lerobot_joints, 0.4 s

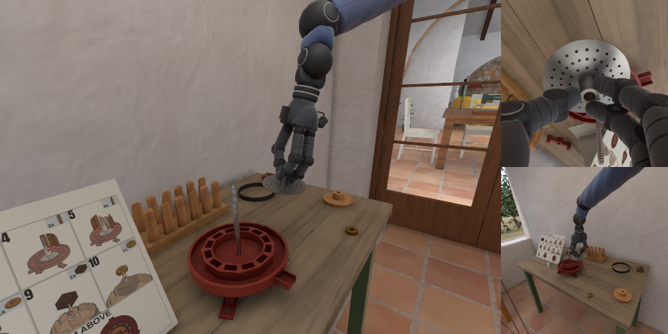R joints 85 82 -112 130 -50 -19 -2, 524 -418 219, 24 19 -95, -64 77 -1, 8, tips 0 -15 175, 15 19 178, -15 12 176. Torso joints 916. Base. Camera 427 132 418, 30 -90 -31, -95 -30 -5
{"j1.pos": 84.7, "j2.pos": 82.1, "j3.pos": -112.1, "j4.pos": 129.7, "j5.pos": -50.2, "j6.pos": -18.9, "j7.pos": -1.8, "grip.pos": 5, "thumb_x.pos": 0.0, "thumb_y.pos": -14.7, "thumb_z.pos": 175.0, "index_x.pos": 15.2, "index_y.pos": 18.7, "index_z.pos": 177.8, "middle_x.pos": -15.2, "middle_y.pos": 11.9, "middle_z.pos": 175.6, "t1.pos": 916.3, "forward.pos": 0.0, "left.pos": 0.0, "turn_left.pos": 0.0}

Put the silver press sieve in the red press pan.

{"j1.pos": 90.7, "j2.pos": 76.7, "j3.pos": -110.9, "j4.pos": 135.1, "j5.pos": -57.7, "j6.pos": -18.8, "j7.pos": 11.2, "grip.pos": 0, "thumb_x.pos": 0.0, "thumb_y.pos": -1.7, "thumb_z.pos": 170.1, "index_x.pos": 15.2, "index_y.pos": 2.8, "index_z.pos": 171.8, "middle_x.pos": -15.2, "middle_y.pos": 5.9, "middle_z.pos": 173.6, "t1.pos": 915.6, "forward.pos": 0.0, "left.pos": 0.0, "turn_left.pos": 0.0}
